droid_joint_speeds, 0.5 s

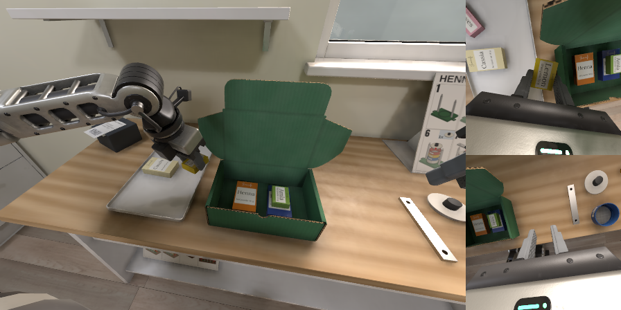R joints 88 57 -57 124 -91 104 54, 403 -208 213, 37 8 -93, 20 -98 0, 30. L joints 88 70 -78 131 -101 85 51, 397 239 115, 35 -7 -93, -19 -98 0, 40. Torso joints 275. Base. Head 20 39. Camera 120 30 400, 73 27 -62, 35 -94 0

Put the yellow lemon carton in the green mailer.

[0.01, 0.00, 0.00, 0.00, 0.01, 0.00, 0.00, 0.73, 0.11, -0.95, -0.09, -0.15, -0.13, 0.38, 1.10, 0.72, -0.002, 0.000, 0.000, 0.000, 0.00, 0.00]
